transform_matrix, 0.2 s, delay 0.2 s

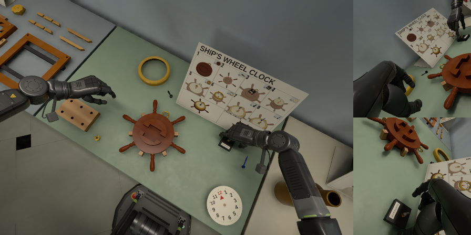R 547 -93 62, 4 0 -100, 2 100 0, 52, tips 15 1 124, 15 92 126, 6 44 74, -10 40 66, -22 39 60. L 422 403 150, 25 -34 -91, -77 50 -40, 15, tips 15 -25 124, 16 -68 126, 6 -43 74, -10 -40 66, -21 -39 60. Base. Camera 285 68 788, 30 11 -95, 49 -87 6
right matrix: -0.999 0.023 0.038 0.547 0.023 1.000 -0.003 -0.093 -0.038 -0.002 -0.999 0.062; gripper: 0.052; thumb: 0.015 0.001 0.124; index: 0.015 0.092 0.126; middle: 0.006 0.044 0.074; ring: -0.010 0.040 0.066; little: -0.022 0.039 0.060
left matrix: -0.590 -0.769 0.245 0.422 -0.795 0.503 -0.339 0.403 0.138 -0.395 -0.908 0.150; gripper: 0.015; thumb: 0.015 -0.025 0.124; index: 0.016 -0.068 0.126; middle: 0.006 -0.043 0.074; ring: -0.010 -0.040 0.066; little: -0.021 -0.039 0.060
base: 0.000 0.000 0.000

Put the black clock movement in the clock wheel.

right matrix: -0.999 0.028 0.038 0.546 0.028 1.000 -0.003 -0.094 -0.038 -0.002 -0.999 0.046; index: 0.015 0.091 0.126; middle: 0.006 0.043 0.074; little: -0.021 0.039 0.060
left matrix: -0.590 -0.769 0.245 0.422 -0.795 0.503 -0.339 0.403 0.137 -0.395 -0.908 0.150; ring: -0.009 -0.040 0.066
